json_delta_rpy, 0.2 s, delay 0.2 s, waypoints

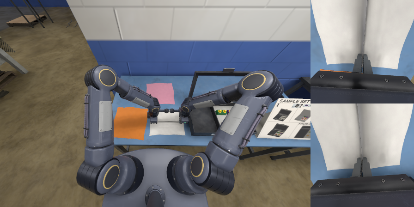R 396 -194 15, 0 0 -100, 100 0 0, 3. L 396 9 14, 0 0 -100, -100 0 0, 3. Base. Head 0 54. Camera 46 -1 742, 58 0 -81, 0 -100 0

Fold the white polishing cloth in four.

{"right": {"position": {"x": -0.4, "y": 0.5, "z": 29.3}, "rotation": {"roll": 0.1, "pitch": 0.2, "yaw": 0.1}, "grip": 0.00}, "left": {"position": {"x": -0.8, "y": -0.8, "z": 30.2}, "rotation": {"roll": 0.0, "pitch": 0.1, "yaw": -0.3}, "grip": 0.00}, "base": {"forward": 0.0, "left": 0.2, "turn_left": 0.0}, "head": {"pan": -0.1, "tilt": 0.0}}
